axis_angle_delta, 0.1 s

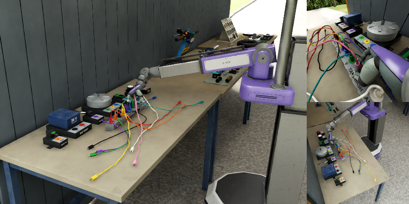R 758 182 39, -41 53 -74, 86 49 -13, 0, tips 22 36 105, 19 57 102, 9 31 66, -8 29 64, -17 31 56. Base. Camera 108 1967 805, 27 -89 -37, -96 -29 1

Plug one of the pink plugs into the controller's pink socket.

position: -0.4 0.1 -1.2; rotation: 0.84 0.55 0.02 0.5; gripper: 0.0; thumb: 0.0 2.9 -2.4; index: 0.6 -2.3 -2.0; middle: -0.2 0.2 0.4; ring: 0.0 0.0 -0.1; little: 0.1 0.0 0.0
base: 0.0 0.0 0.0
